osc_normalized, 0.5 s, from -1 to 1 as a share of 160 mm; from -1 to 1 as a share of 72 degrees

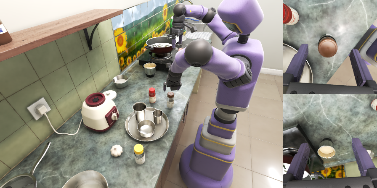R 357 -87 324, 0 0 -100, 21 98 0, 68. L 318 110 139, 19 -37 -91, -88 -47 1, 67. Camera 129 785 654, 39 -68 -62, -89 -45 -7

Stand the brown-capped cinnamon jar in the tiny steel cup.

[0.000, 0.000, 0.000, 0.000, 0.000, 0.000, -1.00, 0.018, -0.006, -0.195, -0.001, -0.005, -0.002, -0.56]
